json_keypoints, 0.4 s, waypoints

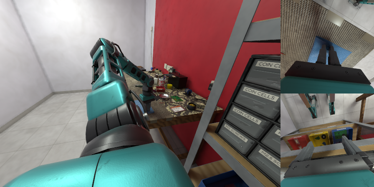R 346 27 872, 0 0 -100, 0 100 0, 94. L 223 621 769, 0 0 -100, -97 -26 0, 13. Camera 59 90 1164, 19 88 -43, 98 -21 0
{"right": {"points": [345.7, 26.9, 992.4, 345.7, -30.1, 872.4, 345.7, 83.9, 872.4]}, "left": {"points": [222.8, 620.6, 889.3, 207.4, 616.6, 769.2, 239.1, 625.0, 769.3]}}

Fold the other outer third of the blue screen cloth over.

{"right": {"points": [345.7, 26.8, 992.4, 345.7, -30.2, 872.4, 345.7, 83.8, 872.4]}, "left": {"points": [203.9, 613.1, 897.2, 185.9, 607.3, 777.1, 222.7, 619.5, 777.3]}}
